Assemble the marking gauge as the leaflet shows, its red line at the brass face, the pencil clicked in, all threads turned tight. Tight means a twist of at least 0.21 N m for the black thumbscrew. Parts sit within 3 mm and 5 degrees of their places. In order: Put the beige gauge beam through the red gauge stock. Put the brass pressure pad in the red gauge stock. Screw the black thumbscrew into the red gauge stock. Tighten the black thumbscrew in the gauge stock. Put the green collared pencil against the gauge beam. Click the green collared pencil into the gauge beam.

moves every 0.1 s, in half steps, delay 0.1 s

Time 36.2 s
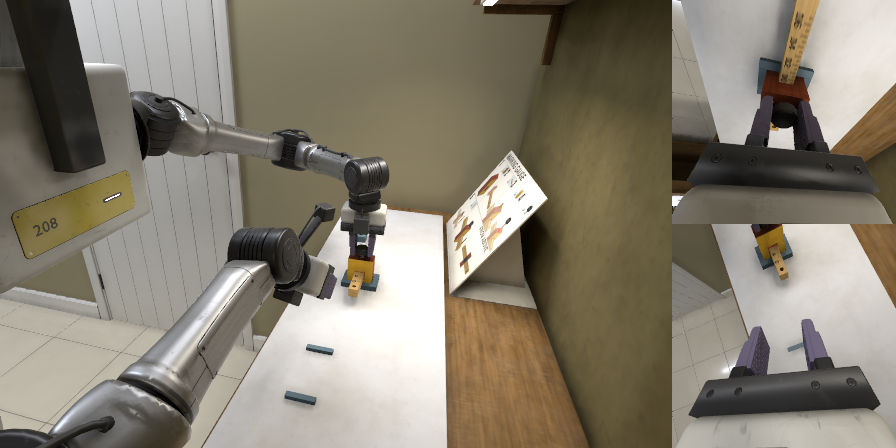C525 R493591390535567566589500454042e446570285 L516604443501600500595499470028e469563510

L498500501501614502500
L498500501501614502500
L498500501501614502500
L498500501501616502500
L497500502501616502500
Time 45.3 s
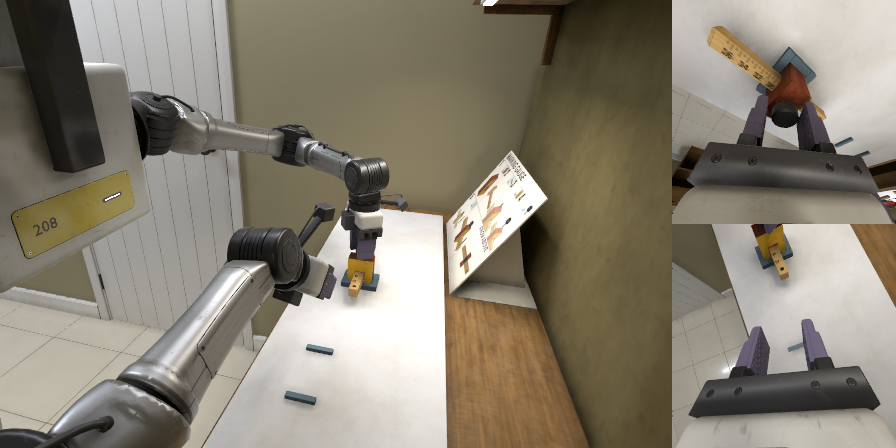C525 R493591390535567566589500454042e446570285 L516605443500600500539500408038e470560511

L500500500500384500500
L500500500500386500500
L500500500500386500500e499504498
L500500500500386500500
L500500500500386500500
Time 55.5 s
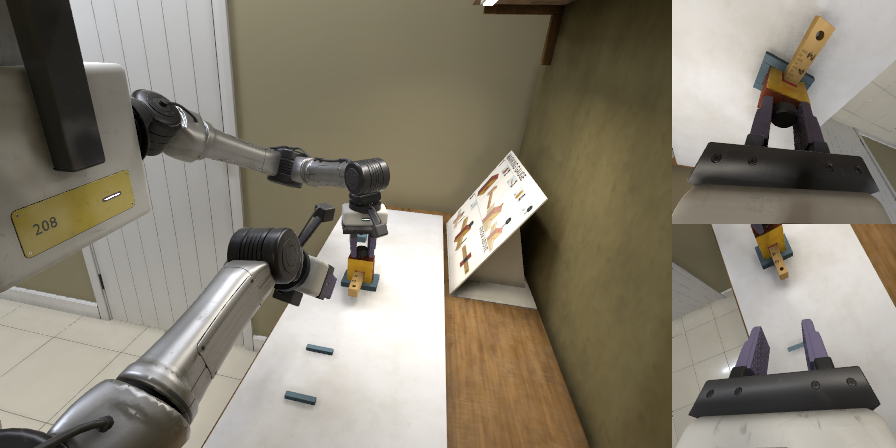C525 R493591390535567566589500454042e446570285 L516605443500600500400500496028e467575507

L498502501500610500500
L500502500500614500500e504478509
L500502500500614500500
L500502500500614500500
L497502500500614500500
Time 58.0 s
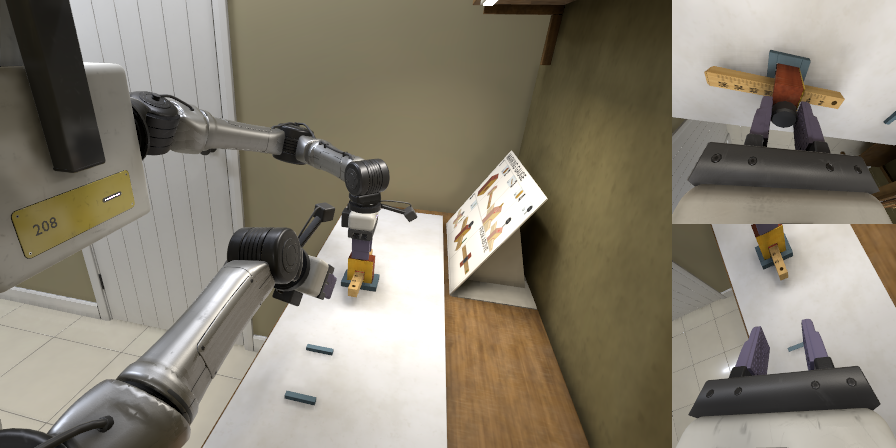C525 R493591390535567566589500454042e446570285 L516606443500600500467500405029e470558511

hold
hold
hold
L499500498500502500517
hold
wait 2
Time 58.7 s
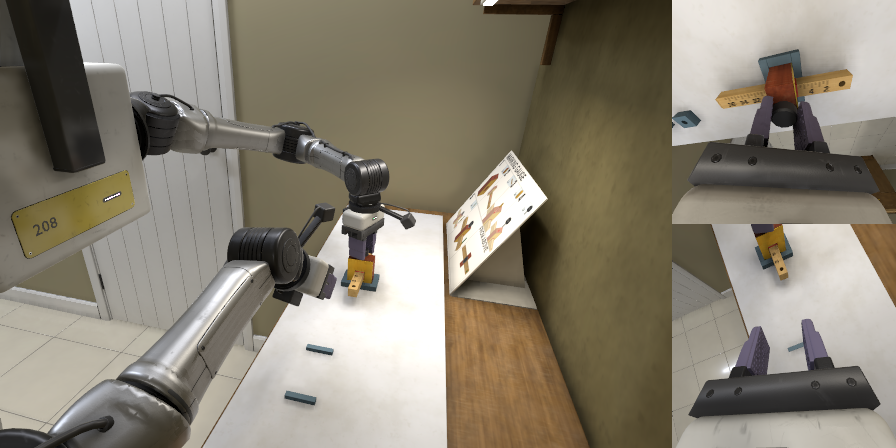C525 R493591390535567566589500454042e446570285 L516606443500600500440500420028e470558511

hold
hold
hold
hold
L500482500
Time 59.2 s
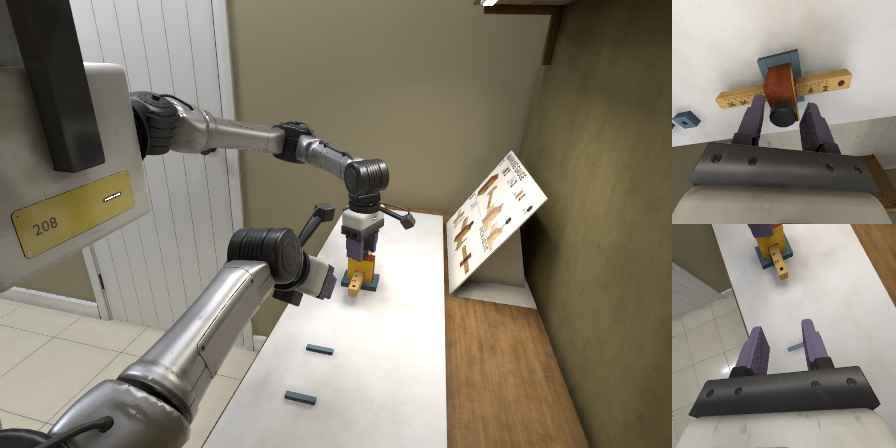C525 R493591390535567566589500454042e446570285 L516606443500600500440500420045e471558511

L502464506500498497492
L506458535502488489500
L511464569503476480500
L514476601504464468500
L516488617502456459500
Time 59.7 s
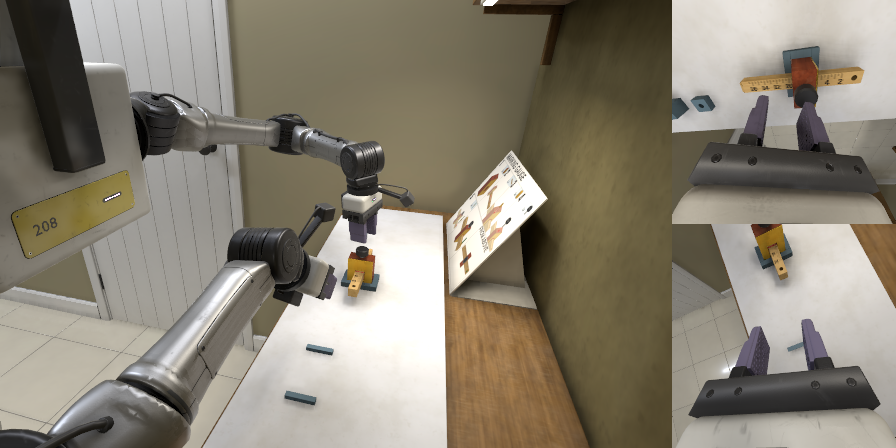C525 R493591390535567566589500454042e446570285 L517597453510599502450507414037e467554516

L516492624499452454500
L519492625496452454500
L519490625493454453500
L519490625489456451500
L516490624483460450500
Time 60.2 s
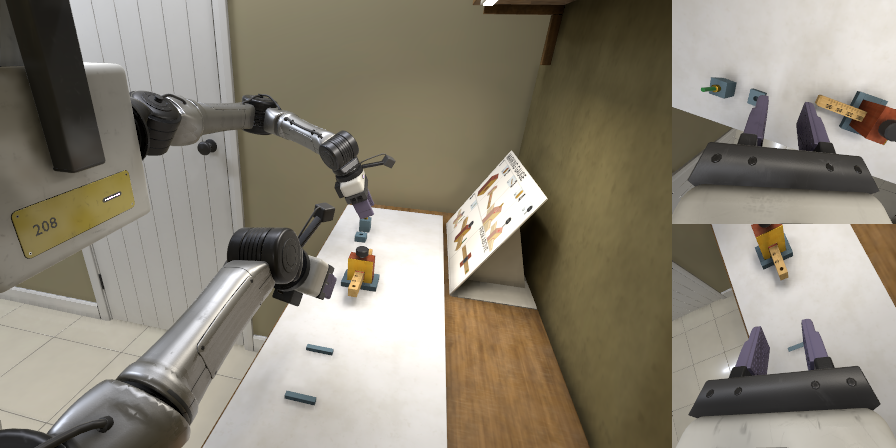C525 R493591390535567566589500454042e446570285 L522595486547587512496516401037e443544534

L514492618483464453500
L512500605486474463500
L510512585491484477500
L507522557495492489500
L503524535
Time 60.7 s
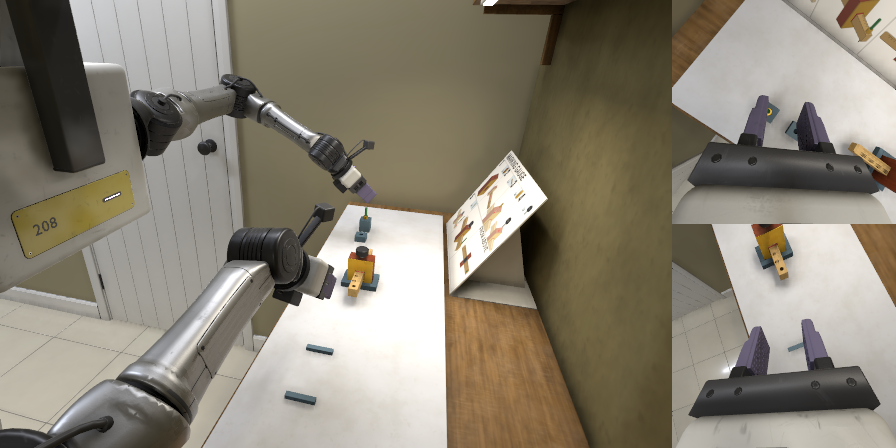C525 R493591390535567566589500454042e446570285 L525595513569570517523501403037e427532540

L501518519
L501512512
hold
hold
hold
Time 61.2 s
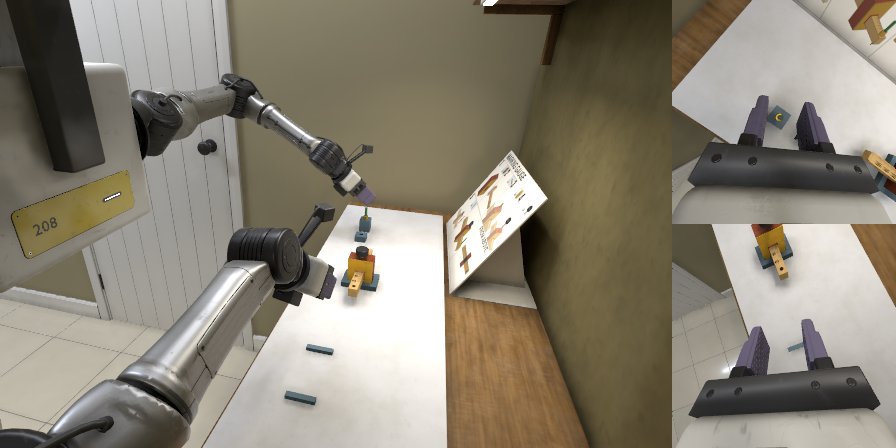C525 R493591390535567566589500454042e446570285 L525599516570570517524500403037e426532540

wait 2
L506512501500500500489
L510524500
L508534501
L506534501
L501530502
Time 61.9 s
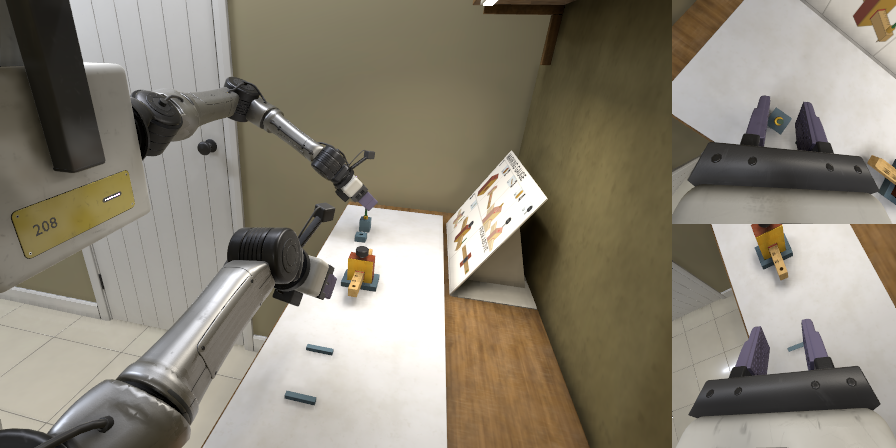C525 R493591390535567566589500454042e446570285 L527604517570570517524500403030e428534539

L500524500
L500516500
L500510500
L500504500
hold
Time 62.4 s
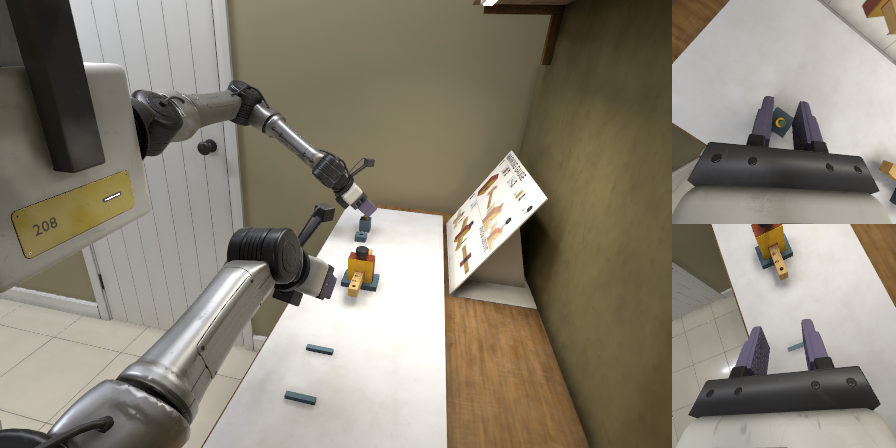C525 R493591390535567566589500454042e446570285 L527609517570570517524500403026e430536539

L500500500502500499474
hold
L500500500
hold
hold
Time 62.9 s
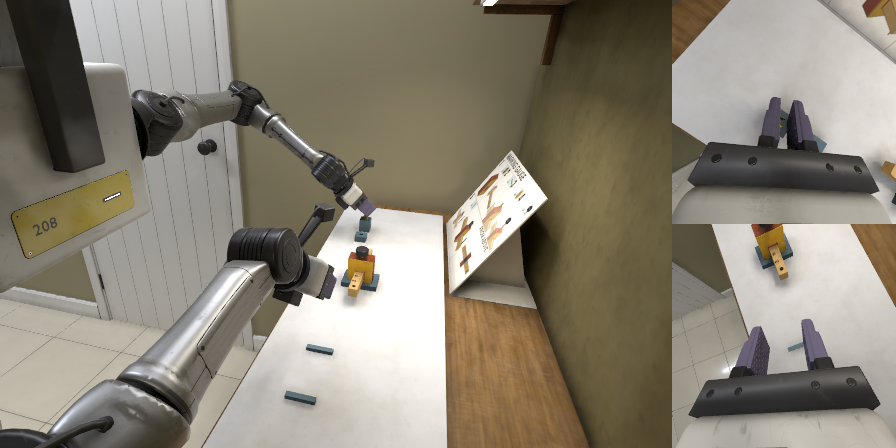C525 R493591390535567566589500454042e446570285 L527609517570569518524501403008e431537539

hold
hold
hold
L500482500
L500460500498504501500
L500432497498508501500
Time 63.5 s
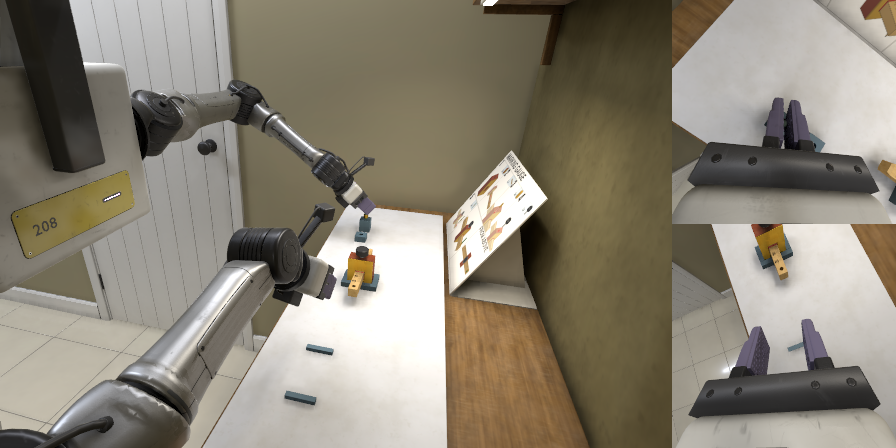C525 R493591390535567566589500454042e446570285 L527606517570569518524501403006e430536539

L500414490500510500500e470478510
L495412466500510500500e476486505
L490426435498510501500e488490501
L486456409500510500500
L485480395500512500500
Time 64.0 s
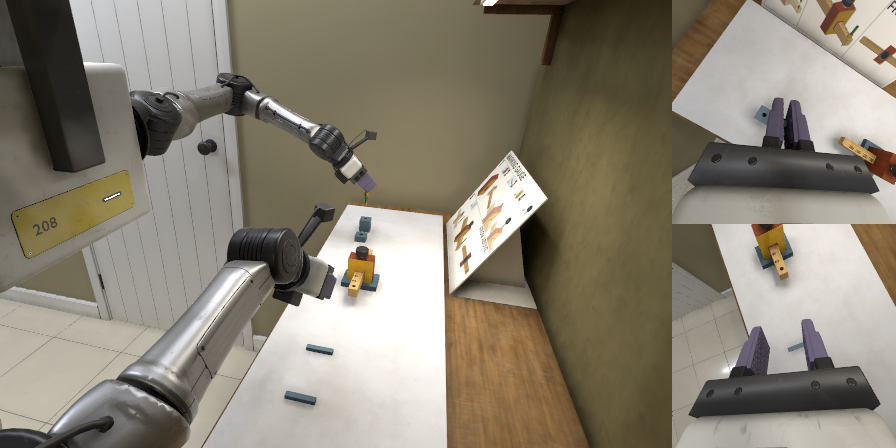C525 R493591390535567566589500454042e446570285 L526586507571570511515500401006e424531540

L486490389500512500500
L484494390500512500500
L484494390500512500500
L484494390498510501500
L484494390498510501500
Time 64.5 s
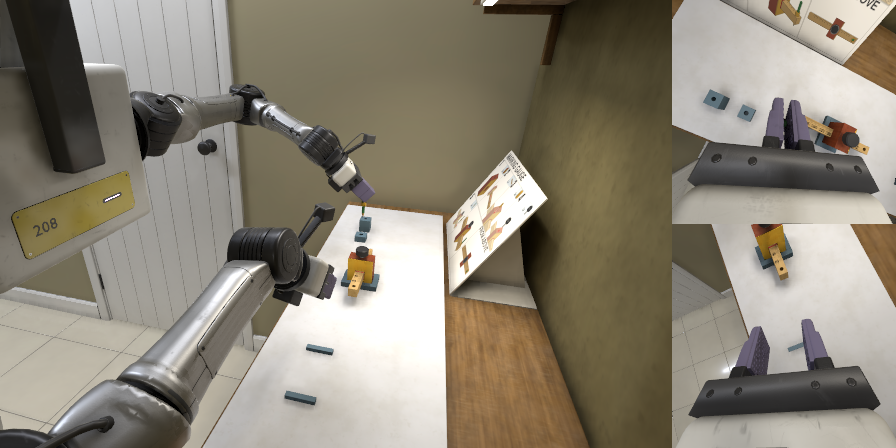C525 R493591390535567566589500454042e446570285 L522584478571570504505500400006e434537538

L484494390500512500500e566538469
L484494390500512500500
L483496389500510500500
L484504390500510500500
L485510392499512498500
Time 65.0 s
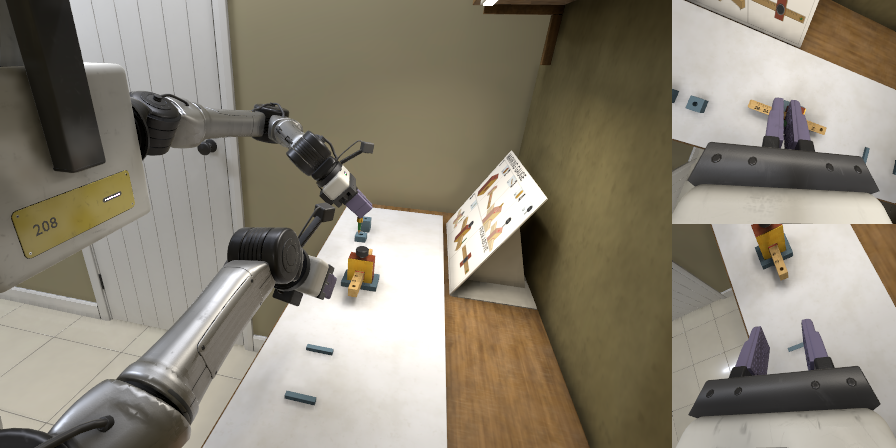C525 R493591390535567566589500454042e446570285 L517583449571570496495500400006e452549528

L488520395499512498500
L488530402500510500500
L491540427500506500500
L493546453500504500500
L496546481
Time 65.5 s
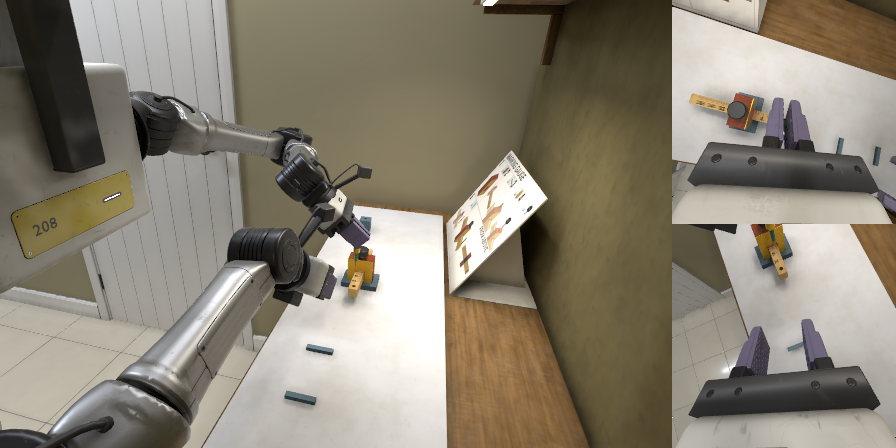C525 R493591390535567566589500454042e446570285 L515590425571569490487500401006e469562511

L499538496
L500526500
L500516500
hold
hold
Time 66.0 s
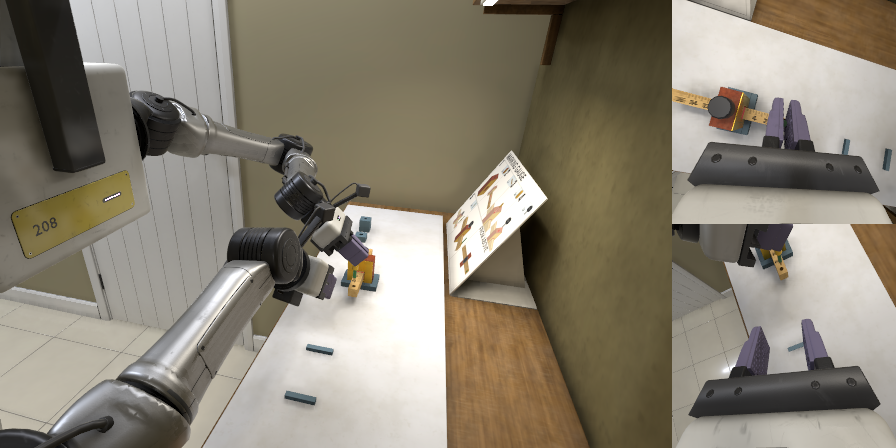C525 R493591390535567566589500454042e446570285 L515598424571570490486500401006e469567509

hold
L500500500
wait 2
L501508502
L501518502
L500528503
L498532501
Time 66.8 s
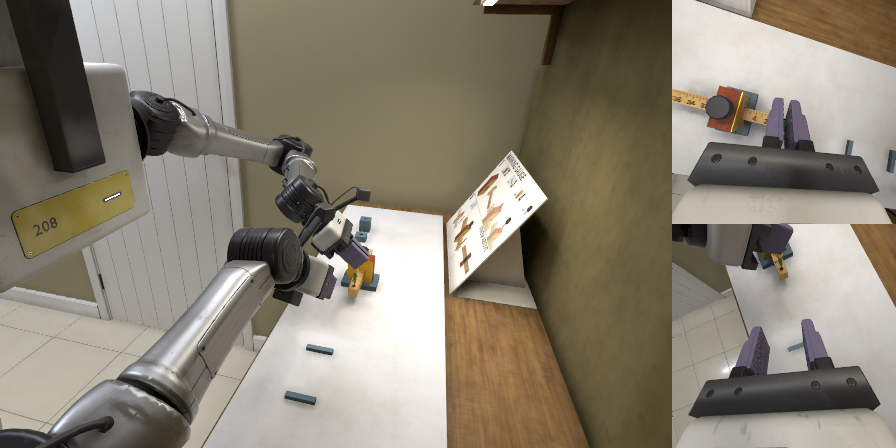C525 R493591390535567566589500454042e446570285 L515600424571570490486500401006e469567509

L500532500
L500530500
L500522500
L500512500
L500506500
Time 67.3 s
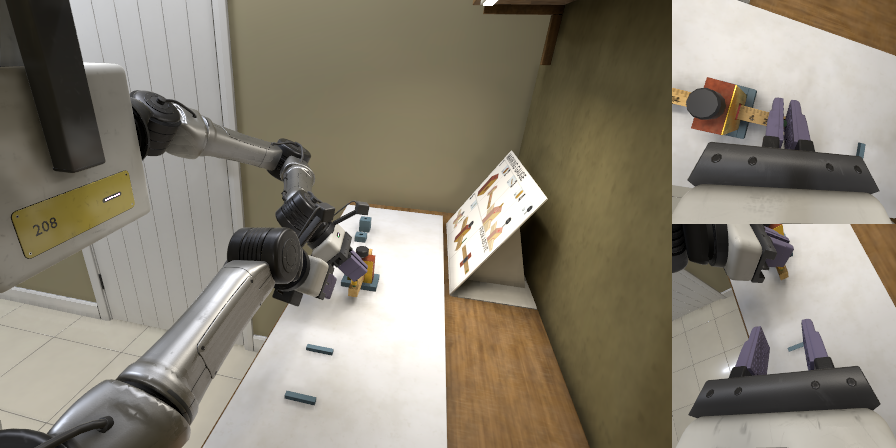C525 R493591390535567566589500454042e446570285 L515607424571570490486500401006e467570509

hold
hold
hold
L500500500500500500514
hold
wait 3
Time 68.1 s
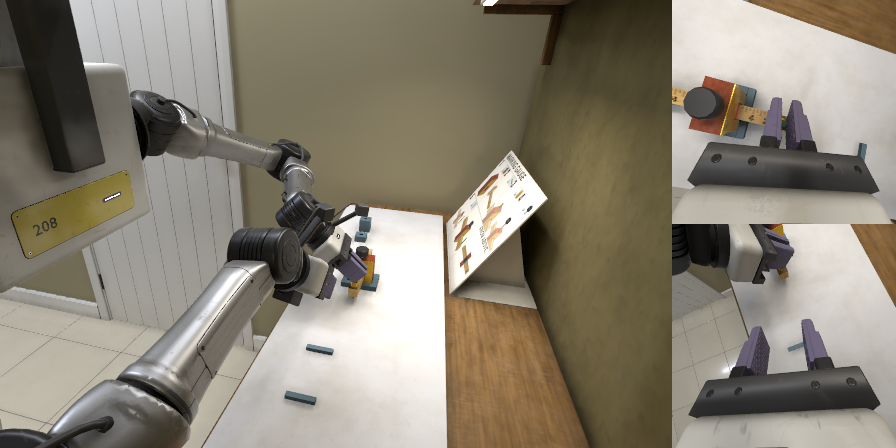C525 R493591390535567566589500454042e446570285 L515608424571570490486500401014e467571509

hold
L500490500
L496474501
L495452506
L495432516500498503500
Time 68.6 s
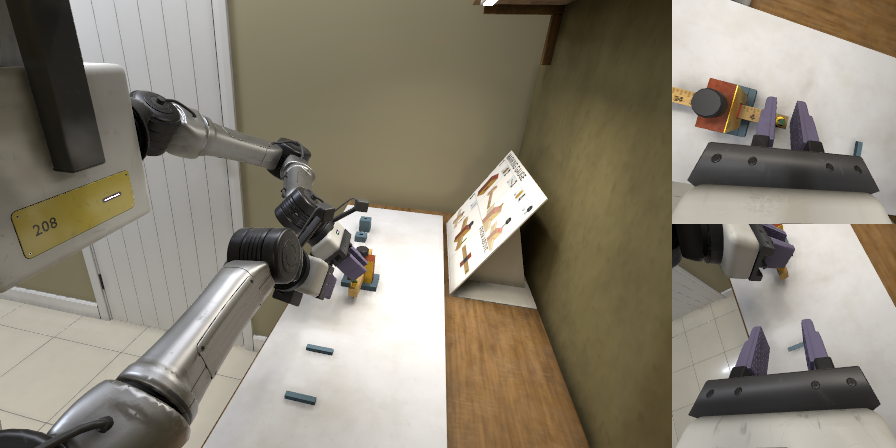C525 R493591390535567566589500454042e446570285 L514604424571570490486500401020e467570509

L501436539
L513460569502498503500
L524486594502498503500
L530502602500498503500
R504500509500502500460 L533512600500498503500
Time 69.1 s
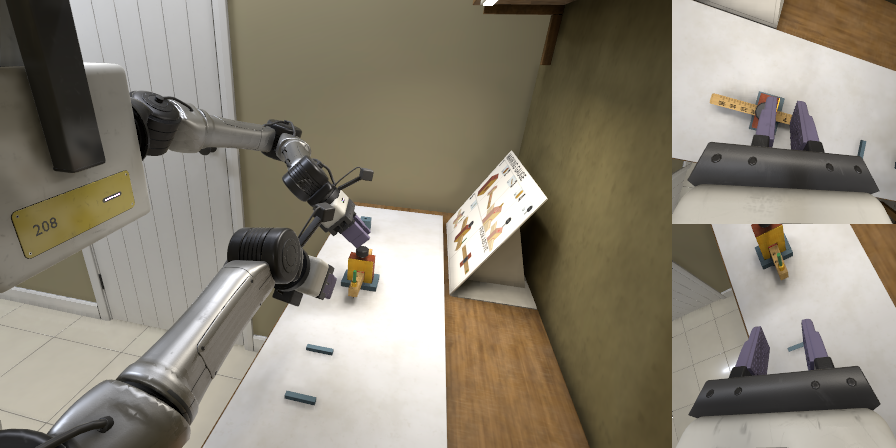C525 R493591390535567566589500454042e446570285 L517593440569571492488500401020e461559520

R513502521498506501460 L534518594500498503500
R527504540498510501460 L532526581500498503500
R539506563498514501500 L526536563
R549506578498518501500 L515546538
R554506584497522502466 L507552517
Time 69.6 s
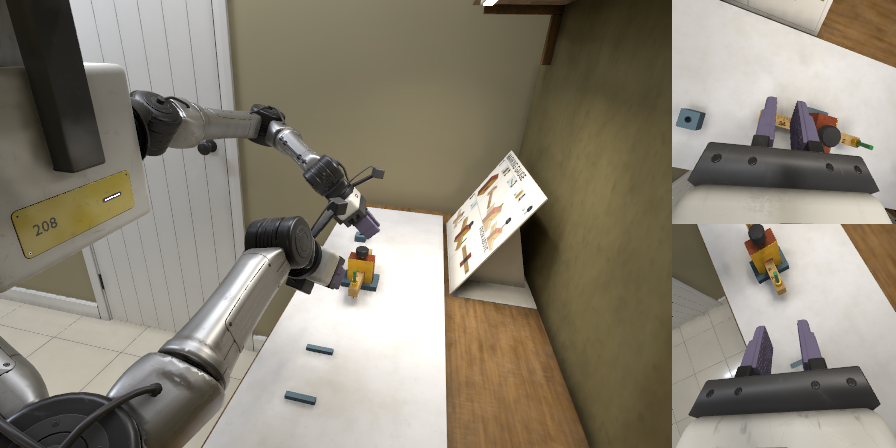C525 R499592401539568562584500447029e451572294 L525601461568573492489500401020e448550530

R552508586497522502500e539500601 L501550504
R549508581498520501500 L499538498
R542514571499516498500 L499524498
R528524559 L500514500
R517528544 L500510500
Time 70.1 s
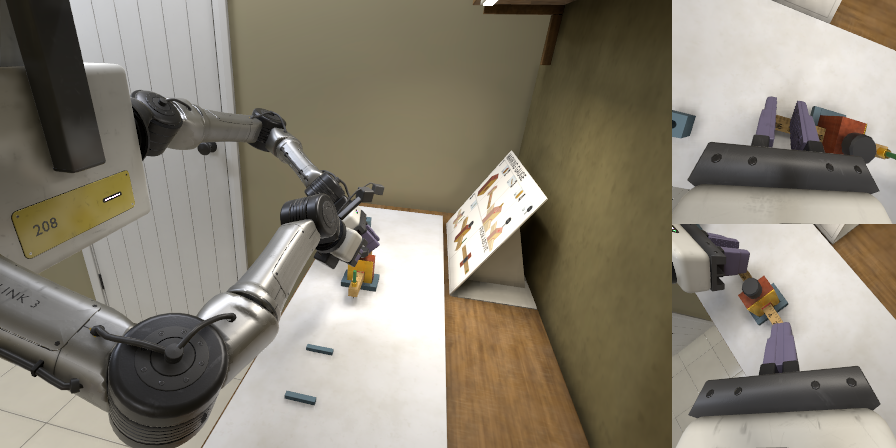C525 R512595421548570554575500433000e459573319 L525610462568573492489500401020e448554530

R510526527
R505522514
R502516506
R500510503
R500504500
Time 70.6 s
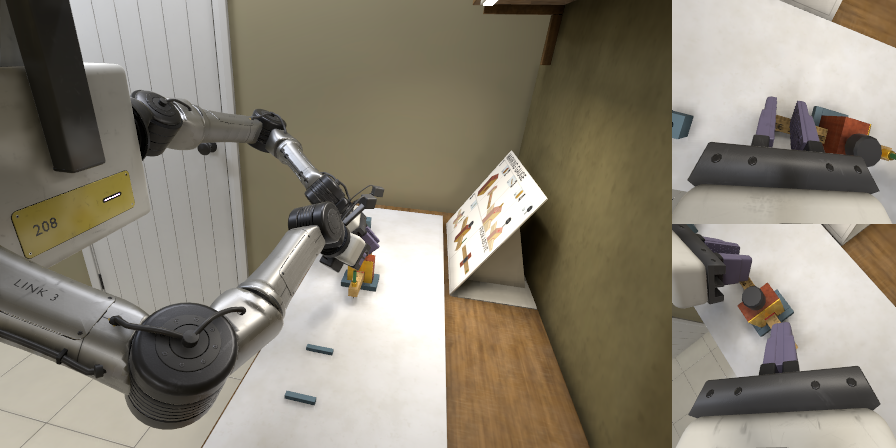C525 R513601427548569554574500433000e459575327 L525611462568573492489500401020e448554529

hold
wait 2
R500502500 L498500501
R500506500
R499510498 L498502501
R497512500 L498504501
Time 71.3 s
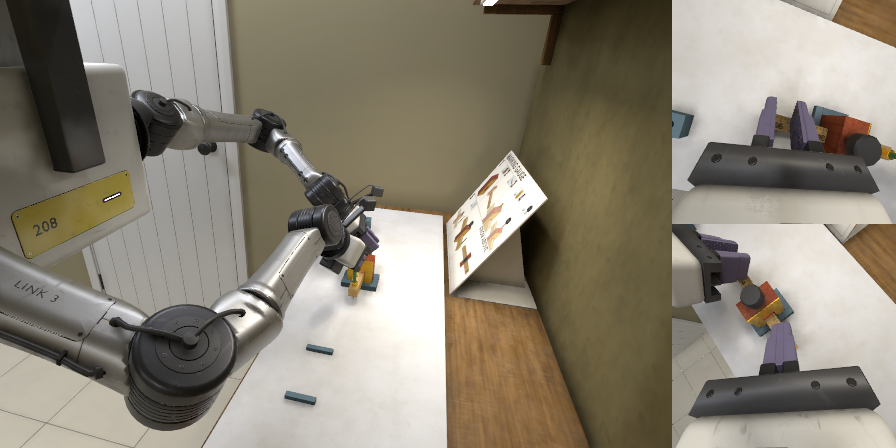C525 R513602427548569554574500433000e459576327 L525611462568573492489500401020e448554530

R498512501 L498506501
R498516501 L497506500
R497518500 L496508501
R496520498
R493522498 L496510501
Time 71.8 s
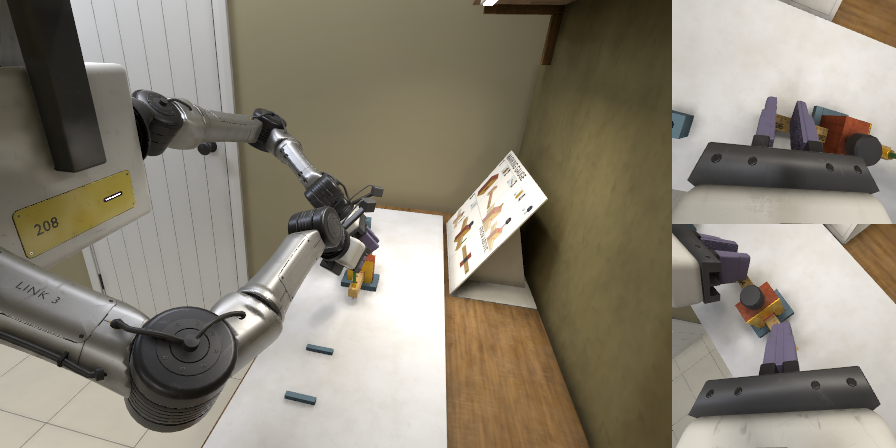C525 R514602427549568554575500433000e459577327 L525611462569572492489500401020e448554530

R493524498
hold
hold
R496514498 L496508501
R496508498 L497506500
R499502498 L498504501
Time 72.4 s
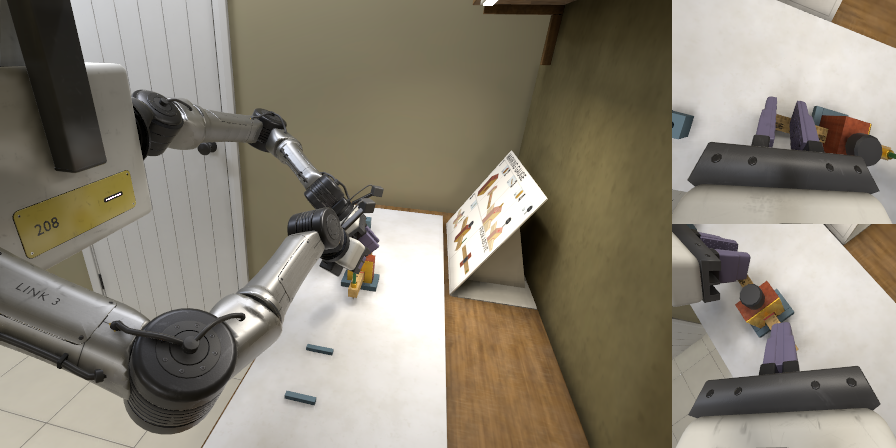C525 R513603427549568554575500433000e459577327 L525611462569572492489500401020e448554530

R499494498500500503540 L500498500
R500476500501500502540 L500484500
R498458497502500499540 L500466500500500500540
R484440482502500496540 L492446503500500500540
R466430460504500495540 L479430505500500500540
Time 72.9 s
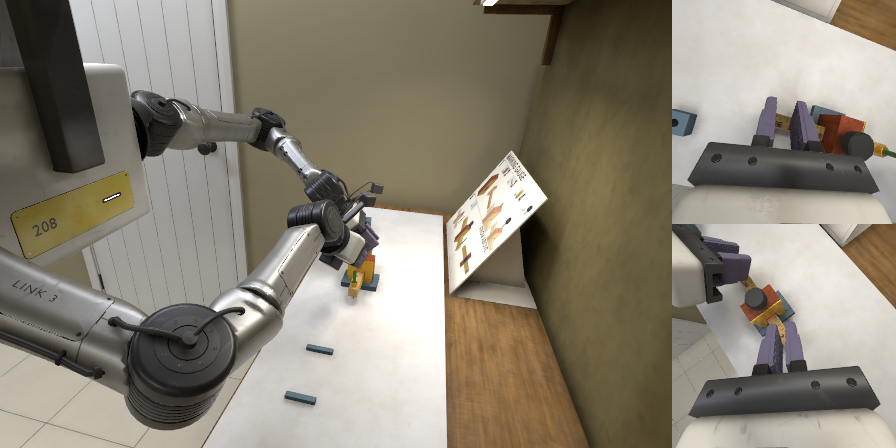C525 R513598427548569554574500433013e460575326 L525608462568573493490500401020e448553530

R454434447505500496540e496480434 L457426509500500500540
R450446445505500496540e492484434 L444430511500500500540
R459462458503500498540 L443440514501500502540
R472476471502500499540 L452450513501500502540
R484486482502500499536 L467464509500500500536
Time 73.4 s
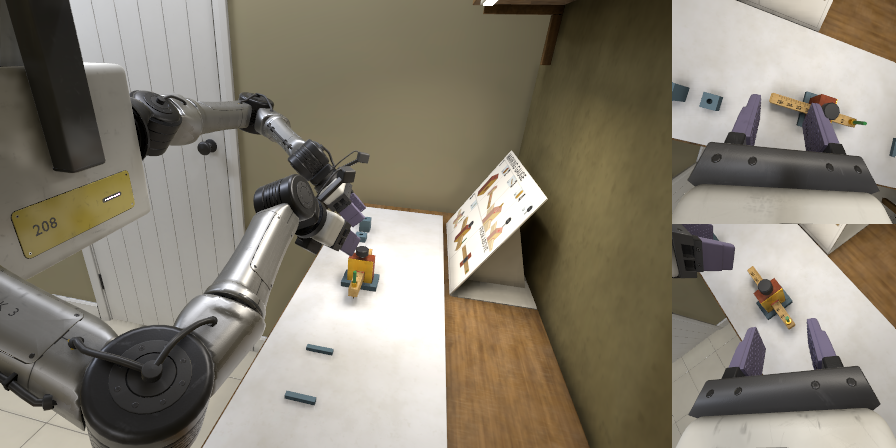C525 R503583415551565557574500433058e458571312 L514590465568573493490500401058e439542536

R492492489 L479478505
R495496496 L487488502
L492492503
L497496502
hold
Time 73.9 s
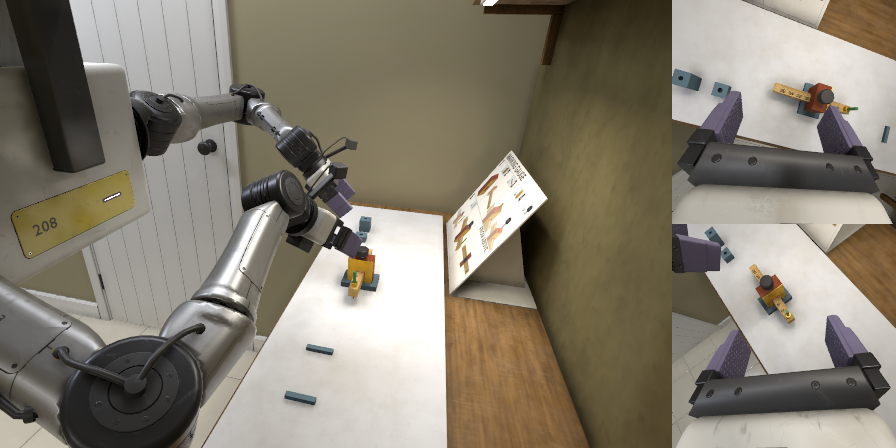C525 R500580412551564557574500433094e458571309 L508584466568573493490500401094e434537538

hold
hold
hold
hold
hold
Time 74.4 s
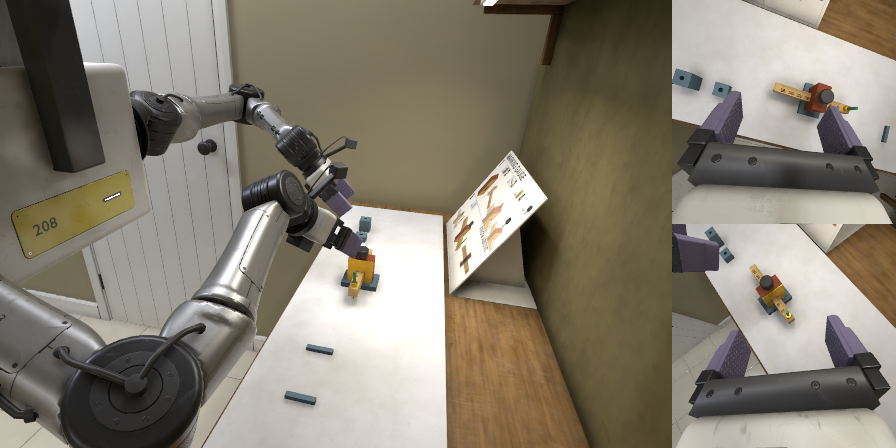C525 R500580412551564557574500433094e458571309 L508584466568573493490500401094e433537538

hold
hold
hold
hold
hold
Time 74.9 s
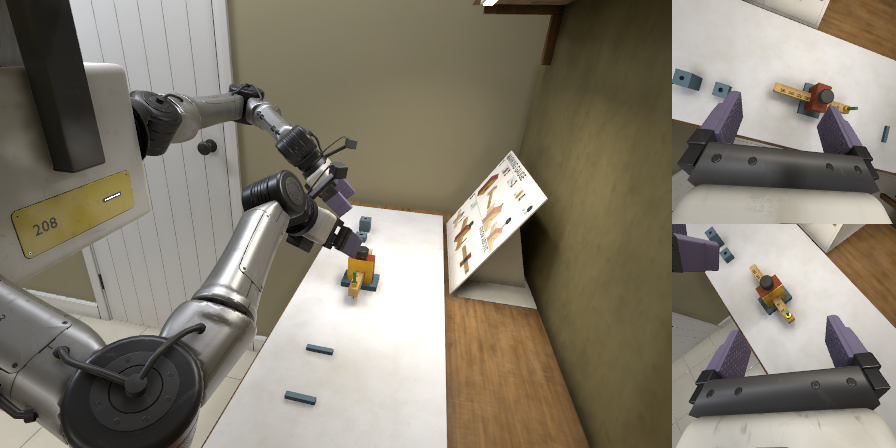C525 R500580412551564557574500433094e458571309 L508584466568573493490500401094e434537538

done
